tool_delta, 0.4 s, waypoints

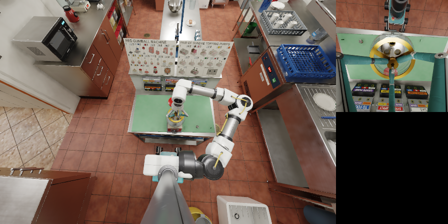R 62 834 338, 0 100 0, -88 0 48, 24, tips 0 -17 164, 17 10 167, -17 9 166. Base. Camera 2026, 0 92 40, 100 0 0

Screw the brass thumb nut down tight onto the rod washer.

R502499500499499618485t500502499i492496496m506497497 B500500500
